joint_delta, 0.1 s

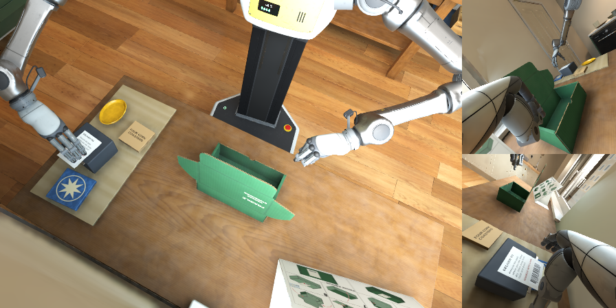R joints 75 67 -124 49 3 62 67, 675 -495 138, 1 3 -100, 39 92 4, 104, tips 8 -21 127, 25 125 128, 7 125 128, -11 126 124. L joints 21 76 -57 129 10 -6 48, 501 187 161, 29 -41 -87, -50 71 -50, 0, tips 22 -47 87, 19 -51 134, 7 -47 81, -11 -43 71. Torso joints 753. Base. Camera 988 53 989, -46 -7 -88, -31 95 9

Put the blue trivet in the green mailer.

R499497499496501502500500t499499500m500500500 L502499499498501500500500t500500500i500499500m500500500r500500500 B489446551
